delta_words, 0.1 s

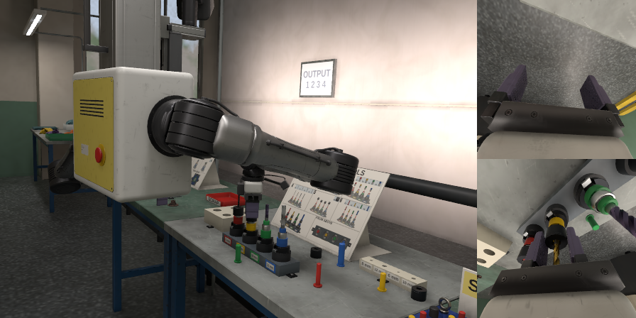R 54 330 1241, 0 100 0, 3 0 -100, 35. L -285 340 1414, 0 100 0, 62 0 -79, 94. Base. Camera 458, 0 13 99, 100 -4 0

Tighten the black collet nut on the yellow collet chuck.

R right 0 tipaway 1 cw 12 open 11 L right 0 B500500500
